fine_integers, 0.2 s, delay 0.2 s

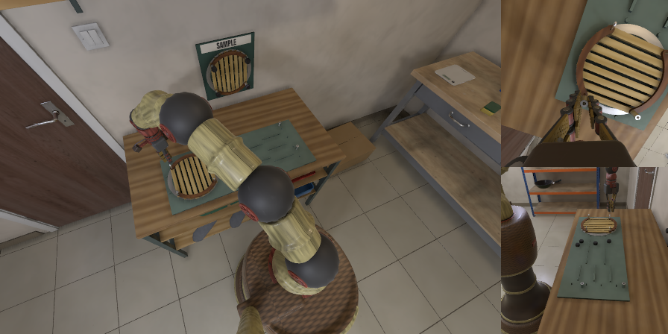R 692 307 104, 1 0 -100, -92 -38 -1, 13. Camera 42 168 938, 46 -21 -86, -41 -91 1
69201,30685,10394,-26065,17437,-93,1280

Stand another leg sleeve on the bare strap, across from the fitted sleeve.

68983,31468,8590,-26062,17435,-90,852
